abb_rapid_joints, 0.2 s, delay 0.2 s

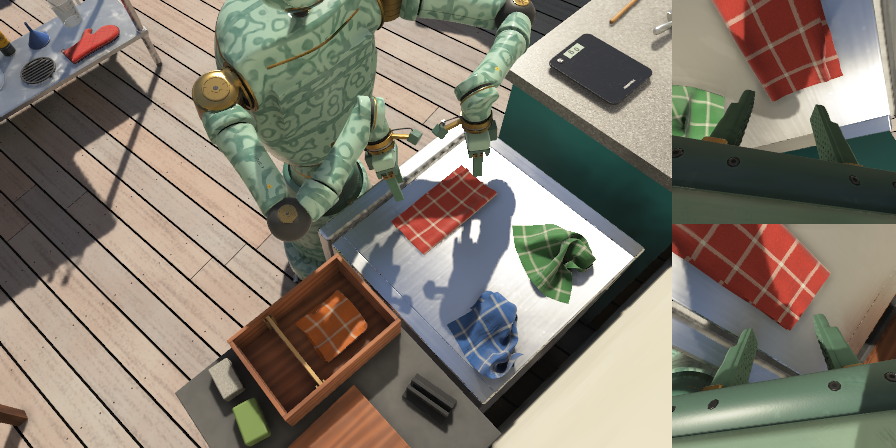R joints 83 14 -85 125 102 -136 103, 397 -8 108, 46 1 -89, 70 -62 35, 60. L joints 87 44 -78 116 113 -114 -21, 472 173 118, 17 -1 -99, -77 63 -14, 60. Torso joints 306. Base. Camera 901 -466 1177, -43 23 -87, 62 77 -10
T_ROB_R: MoveAbsJ [82.5,13.7,-85.3,125.1,102.2,-136.4,103.4], vmax, fine, tool0;
T_ROB_R: g_MoveTo 59.9;
T_ROB_L: MoveAbsJ [86.6,43.5,-77.9,115.5,112.6,-114.2,-21.2], vmax, fine, tool0;
T_ROB_L: g_MoveTo 59.5;
Set_torso [306.1];
Set_base [0.0,0.0,0.0];

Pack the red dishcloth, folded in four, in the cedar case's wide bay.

T_ROB_R: MoveAbsJ [84.0,10.9,-86.2,121.8,102.3,-133.2,117.3], vmax, fine, tool0;
T_ROB_L: MoveAbsJ [86.7,37.1,-76.8,106.3,116.6,-117.4,-37.4], vmax, fine, tool0;
Set_base [0.0,0.2,0.0];
